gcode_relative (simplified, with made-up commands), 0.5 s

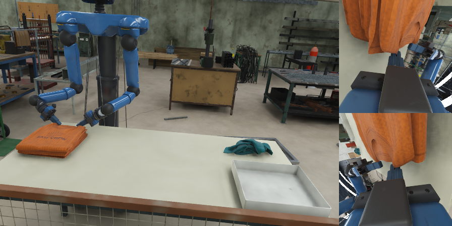R 355 -193 45, 19 77 -60, 0 -62 -79, 2. L 347 -57 43, 14 -83 -53, 0 -54 84, 2. Base. Camera 1843 614 736, -94 -5 -35, -7 100 6

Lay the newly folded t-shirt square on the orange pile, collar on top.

T1 G91 G1 X-4.5 Y-0.6 Z1.3 A0.0 B0.0 C0.0 S3.0
T2 G91 G1 X-4.8 Y1.8 Z1.2 A0.0 B0.0 C0.0 S2.6
